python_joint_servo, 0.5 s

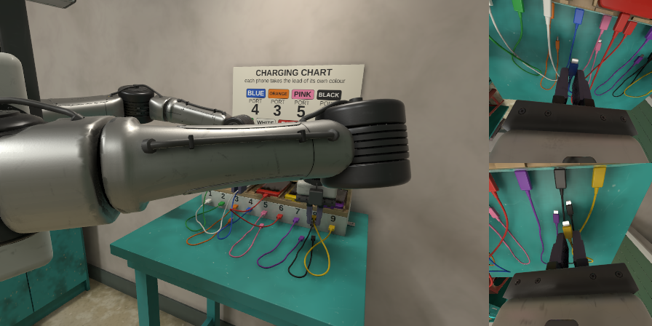R joints 96 39 -109 80 96 -73 14, 623 -270 80, 5 2 -100, 42 -91 1, 11. L joints 98 4 -104 76 98 -79 86, 562 -57 124, 5 2 -100, 27 -96 0, 11. Torso joints 248. Base. Camera 16 -554 383, 73 64 -24, 66 -75 3
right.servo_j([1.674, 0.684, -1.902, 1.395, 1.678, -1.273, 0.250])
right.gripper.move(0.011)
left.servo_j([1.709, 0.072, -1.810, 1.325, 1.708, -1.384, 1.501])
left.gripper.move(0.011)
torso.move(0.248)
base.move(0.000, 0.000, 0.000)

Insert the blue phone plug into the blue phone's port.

right.servo_j([1.686, 0.542, -1.889, 1.356, 1.695, -1.301, 0.501])
right.gripper.move(0.000)
left.servo_j([1.772, 0.278, -1.788, 1.433, 1.734, -1.433, 1.409])
left.gripper.move(0.000)
